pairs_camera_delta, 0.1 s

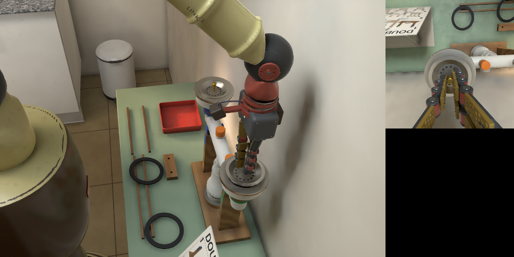R 119 77 843, -3 71 71, -18 -70 69, 9. Camera 1011, 2 -70 -71

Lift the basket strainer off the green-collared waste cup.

position x=-5 y=-25 z=-19 rotation rx=+0.0 ry=+0.6 rz=+0.8 grip=-9
